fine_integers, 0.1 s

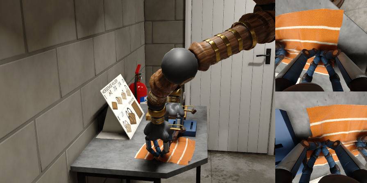R 530 -116 21, 4 26 -97, 79 58 18, 10, tips 0 -14 179, 15 0 179, 0 16 179, -16 2 179. L 557 71 21, -3 -26 -97, -61 77 -18, 8, tips 0 12 178, 14 0 179, 0 -16 179, -16 -2 179. Base. Camera 364 1432 682, 20 -94 -26, -98 -20 -3
52998,-11616,2120,-13436,-27227,-3798,1018,0,-1396,17859,1456,5,17912,-12,1581,17890,-1607,205,17904,55665,7084,2052,9674,-28501,3557,822,0,1214,17825,1398,-32,17893,-15,-1569,17857,-1565,-230,17866,0,0,0

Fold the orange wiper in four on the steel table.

53004,-11940,1805,-13445,-27217,-3813,0,0,-990,17909,989,5,17900,-12,1039,17898,-1057,-36,17903,55698,7371,1797,9665,-28483,3555,0,0,818,17883,850,-34,17893,-16,-1109,17895,-1115,-23,17871,-13,6,0
